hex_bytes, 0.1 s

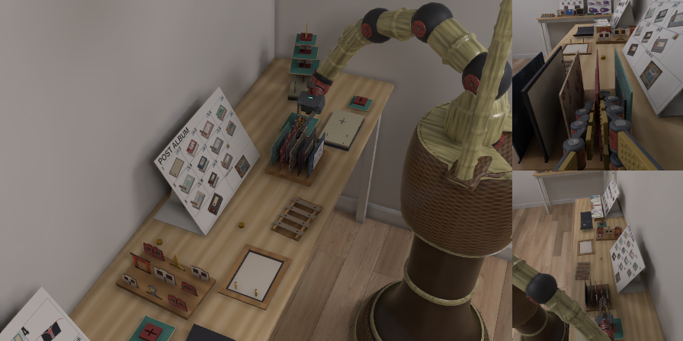R 125 1365 1690, -40 26 -88, -91 0 41, 4. Base. Camera 1447, -1 67 74, 100 1 0

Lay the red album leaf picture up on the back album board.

8388007EF800800800FFF800800800
